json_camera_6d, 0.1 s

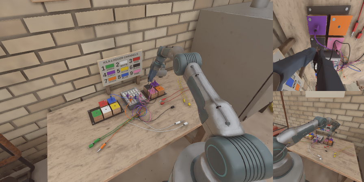R 115 -93 1086, -34 79 51, 21 59 -78, 10. Base. Camera 760, -3 -77 -64
{"arm": {"position": [0.115, -0.093, 1.086], "rotation": [0.916, 0.157, 0.368, 0.212, 0.591, -0.779], "gripper": 0.010}, "base": [0.000, 0.000, 0.000]}

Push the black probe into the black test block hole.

{"arm": {"position": [0.114, -0.093, 1.088], "rotation": [0.913, 0.164, 0.373, 0.212, 0.589, -0.780], "gripper": 0.000}, "base": [0.000, 0.000, 0.000]}
